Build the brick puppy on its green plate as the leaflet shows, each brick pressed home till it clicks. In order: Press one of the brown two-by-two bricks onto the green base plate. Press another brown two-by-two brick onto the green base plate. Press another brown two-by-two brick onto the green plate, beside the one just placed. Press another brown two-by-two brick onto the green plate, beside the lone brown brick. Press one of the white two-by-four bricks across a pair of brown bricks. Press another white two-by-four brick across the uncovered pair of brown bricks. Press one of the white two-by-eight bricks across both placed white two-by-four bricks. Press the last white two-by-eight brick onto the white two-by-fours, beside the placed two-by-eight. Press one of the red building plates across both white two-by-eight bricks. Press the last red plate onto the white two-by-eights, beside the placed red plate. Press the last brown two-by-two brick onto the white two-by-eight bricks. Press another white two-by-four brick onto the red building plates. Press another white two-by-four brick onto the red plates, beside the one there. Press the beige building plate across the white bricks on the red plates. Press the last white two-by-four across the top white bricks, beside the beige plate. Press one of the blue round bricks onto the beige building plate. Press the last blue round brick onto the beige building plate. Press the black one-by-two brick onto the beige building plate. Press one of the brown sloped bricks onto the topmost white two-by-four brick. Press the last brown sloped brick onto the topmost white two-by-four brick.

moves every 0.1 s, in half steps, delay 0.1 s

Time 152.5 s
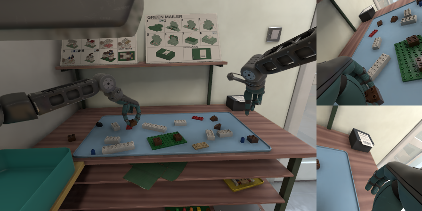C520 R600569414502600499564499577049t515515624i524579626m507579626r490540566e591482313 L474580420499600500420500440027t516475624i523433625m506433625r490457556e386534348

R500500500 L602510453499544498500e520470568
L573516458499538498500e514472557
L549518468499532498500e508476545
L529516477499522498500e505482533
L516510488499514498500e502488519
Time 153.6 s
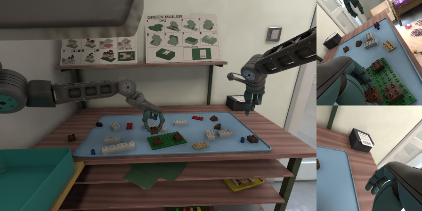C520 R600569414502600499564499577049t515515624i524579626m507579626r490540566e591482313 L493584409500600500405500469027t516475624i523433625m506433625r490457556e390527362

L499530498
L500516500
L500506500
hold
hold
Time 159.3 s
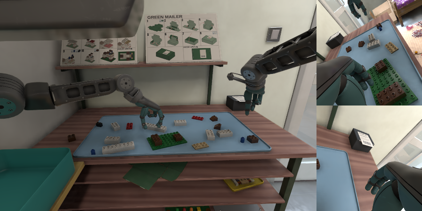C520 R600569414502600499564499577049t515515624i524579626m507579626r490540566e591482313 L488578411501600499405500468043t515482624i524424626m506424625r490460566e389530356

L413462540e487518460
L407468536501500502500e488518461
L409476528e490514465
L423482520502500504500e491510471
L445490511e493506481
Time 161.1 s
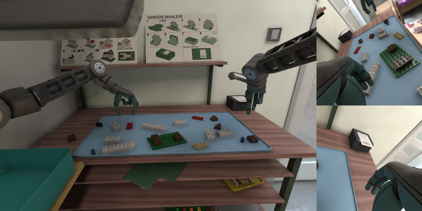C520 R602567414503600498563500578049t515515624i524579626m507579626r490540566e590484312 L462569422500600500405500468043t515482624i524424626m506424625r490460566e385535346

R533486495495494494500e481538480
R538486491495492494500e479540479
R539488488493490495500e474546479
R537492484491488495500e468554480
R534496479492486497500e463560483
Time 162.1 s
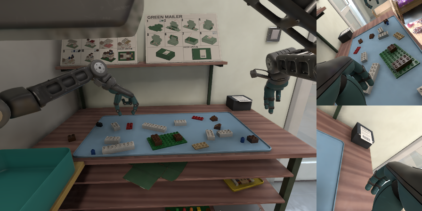C520 R617565406508599487546507588049t515515624i524579626m507579626r490540566e575508305 L462569422500600500405500468043t515482624i524424626m506424625r490460566e385535346

R493534472497472508500e438562510
R484538477500470509500e436558515
R477540480502468508500e436554520
R471540485503468507500e437548522
R466540490505468506500e440544523
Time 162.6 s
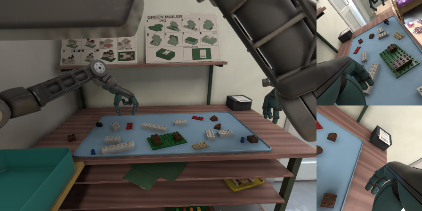C520 R614574399504599487520511597049t515515624i524579626m507579626r490540566e557525309 L462569422500600500405500468043t515482624i524424626m506424625r490460566e385535346

R462538494507470505500e442538523
R462536499510474506500e447530523
R462532500509476505500e453524523
R468528502509480505500e460520519
R470522503508484503500e468516516
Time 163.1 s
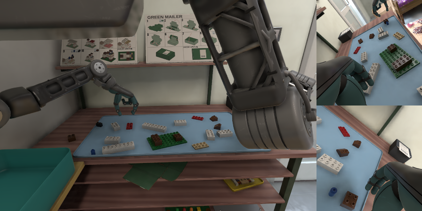C520 R604583399501600496496504600049t515515624i524579626m507579626r490540566e544533315 L462569422500600500405500468043t515482624i524424626m506424625r490460566e385535346

R479514502507488501500e477510511
R486508503504492500500e484506508
R492506502501496502500e494504505
hold
R500500500
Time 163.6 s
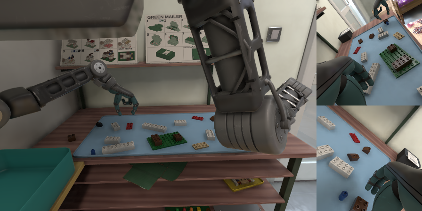C520 R599587399500600500488500599049t515515624i524579626m507579626r490540566e540535316 L462569422500600500405500468043t515482624i524424626m506424625r490460566e385535346

hold
hold
R501508502502500499500
R503518505502498499500
R502530504
R504534503
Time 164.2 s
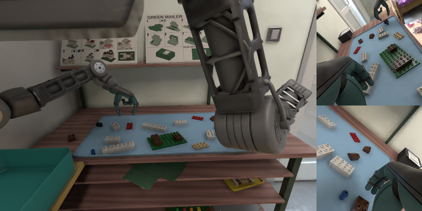C520 R600589400500600500487500599049t515515624i524579626m507579626r490540566e541535317 L462569422500600500405500468043t515482624i524424626m506424625r490460566e385535346

R500530500
R500518500
R500508500
hold
R500500500
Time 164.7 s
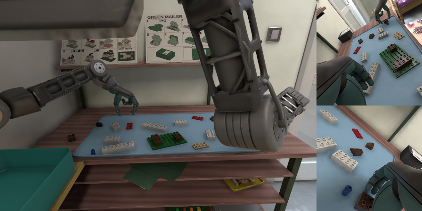C520 R600594400500600500487500599049t515515624i524579626m507579626r490540566e541535318 L462569422500600500405500468043t515482624i524424626m506424625r490460566e385535346

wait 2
R500502500t500505500i500494500m500495500
R498504501498502501500
R498504501t500505500i500494500m500494500
Rt500504500i500494500m500494500
Rt500504500i500494500m500494500
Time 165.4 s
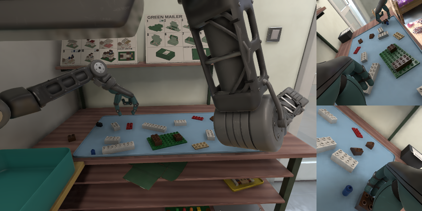C520 R600594400500600500488500599038t515520625i524572626m507572626r490540566e541535318 L462569422500600500405500468043t515482624i524424626m506424625r490460566e385535346

Rt500504500i500494500m500494500
Rt500505500i500494500m500494500
Rt499500500m500497500
Rt500506499i499497499m499498499r500500499
Rt501512497i499496498m499496498r500500497
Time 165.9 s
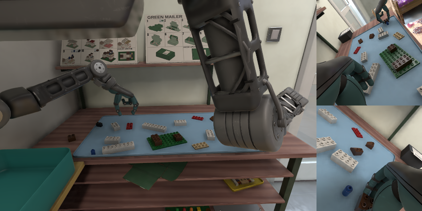C520 R600594400500600500488500599029t515522625i524565626m507566626r490540566e541535318 L462569422500600500405500468043t515482624i524424626m506424625r490460566e385535346

Rt502517496i499494498m499494497
Rr500500497
Ri499491498m500492498r500500497
R500492500t501515497r500500497
R500476500r500500497
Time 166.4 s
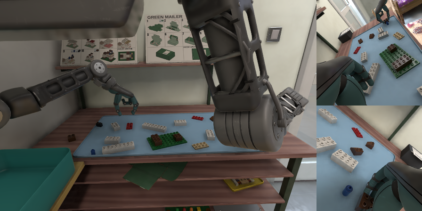C520 R600594400500600500488500599027t515524624i524565626m506566626r490541561e541535318 L462569422500600500405500468043t515482624i524424626m506424625r490460566e385535346

R491458500500494500500
R473446504500482500500t501516496i499492498m500493497r500501497
R447452510500468500500
R421468516500452500500e501498493
R404486518500442500500r500501499e499498498
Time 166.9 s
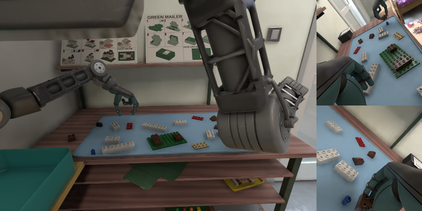C520 R595585401500600500477500597027t515524624i524565626m507566626r490541557e541534316 L462569422500600500405500468043t515482624i524424626m506424625r490460566e385535346

R399494520500438500500
R399498520500440500500
R400498519500440500500
R400500519501440502500
R399500520501438502500
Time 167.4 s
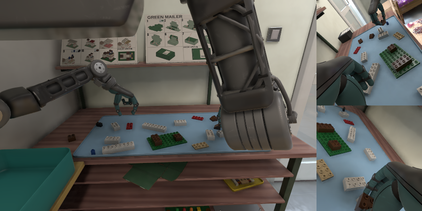C520 R568583407501600500428501570027t515524624i524565626m507566626r490542556e543533317 L462569422500600500405500468043t515482624i524424626m506424625r490460566e385535346

R400498519500440500500e507502532
R400498519498440501500
R399498520498440501500
R400500519500440500500
R400500519501440502500
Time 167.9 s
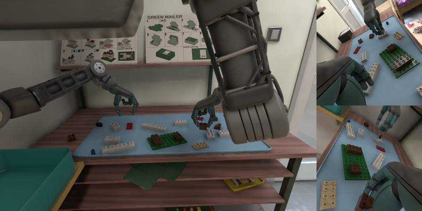C520 R543582412501600500403501523027t515524624i524565626m507566626r490542556e545533326 L462569422500600500405500468043t515482624i524424626m506424625r490460566e385535346

R400502519501440502500
R407504519498444501500e485500561
R418510515500450500500
R438520510500462500500
R463530507500476500500
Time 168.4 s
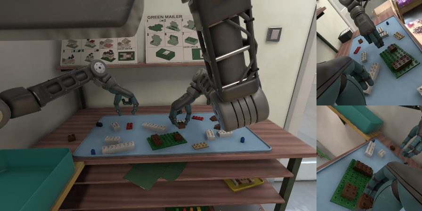C520 R520584417500600501403500476027t515524624i524565626m507566626r490542556e543533339 L462569422500600500405500468043t515482624i524424626m506424625r490460566e385535346

R482530504
R492522502501496502500
R497512499
hold
hold
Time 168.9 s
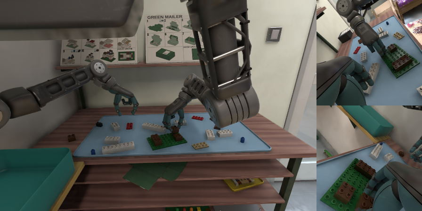C520 R516589417500600501405500468027t515524624i524565626m507566626r490542556e541533341 L462569422500600500405500468043t515482624i524424626m506424625r490460566e385535346

hold
R498504487497504499500
R498508477497506499500
R499512474
R499510485
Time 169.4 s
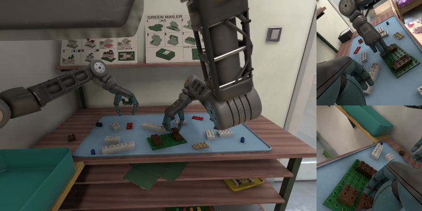C520 R516590415500600500405500470027t515524624i524565626m507566626r490542556e541534339 L462569422500600500405500468043t515482624i524424626m506424625r490460566e385535346

R500510496
R500508500
hold
hold
R500502500t501519495i499490497m499491496
R501506497t502529490i498485495m499486494
